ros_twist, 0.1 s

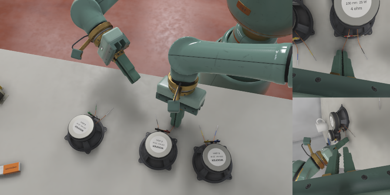R 609 63 96, -12 90 -41, 14 -40 -91, 11. L 563 199 16, 21 24 -95, 45 -88 -12, 1. Camera 760 391 631, -24 -42 -87, -85 53 -3

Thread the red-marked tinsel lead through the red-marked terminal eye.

right_twist: {linear: {x: 0.000, y: 0.000, z: 0.000}, angular: {x: 0.00, y: 0.00, z: 0.00}}
right_gripper: {position: 0.011}
left_twist: {linear: {x: -0.005, y: 0.000, z: 0.002}, angular: {x: 0.35, y: -0.15, z: -0.57}}
left_gripper: {position: 0.005}
